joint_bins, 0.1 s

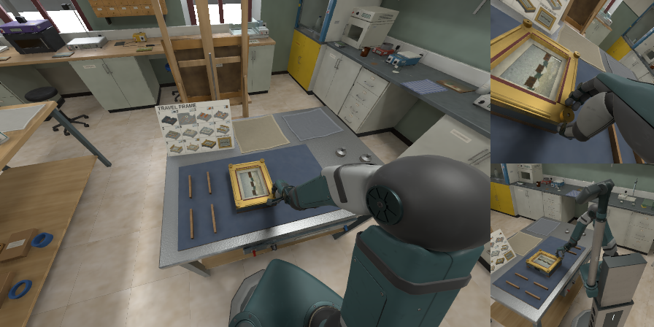R joints -42 22 137 -16 11, 375 314 92, -7 10 -99, 84 55 0, 34, tips 14 22 124, 24 71 125, 6 71 125. Torso joints 690. Base. Head 36 51. Camera 2 218 776, 51 37 -78, 59 -81 0

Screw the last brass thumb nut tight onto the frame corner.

126 128 129 125 109 89 128 128 128 128 128 128 128 128 128 128 128 128 128 128 128
